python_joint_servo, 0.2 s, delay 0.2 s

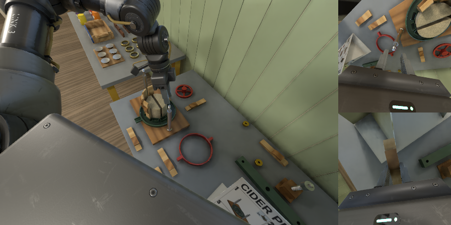R joints 72 97 -102 116 -66 17 -31, 199 -496 108, -20 42 -88, 71 69 17, 27. L joints 112 43 -111 123 -62 18 -77, 431 209 264, -9 -26 -96, 93 33 -18, 34. Torso joints 738. Base. Camera 113 33 683, 50 27 -82, 47 -88 0
right.servo_j([1.261, 1.698, -1.785, 2.018, -1.160, 0.296, -0.544])
right.gripper.move(0.027)
left.servo_j([1.958, 0.742, -1.937, 2.155, -1.078, 0.313, -1.338])
left.gripper.move(0.034)
torso.move(0.738)
base.move(0.000, 0.000, 0.000)

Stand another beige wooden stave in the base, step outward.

right.servo_j([1.268, 1.560, -1.793, 2.109, -0.911, 0.371, -0.111])
right.gripper.move(0.000)
left.servo_j([1.832, 0.653, -1.821, 2.179, -0.872, 0.216, -0.674])
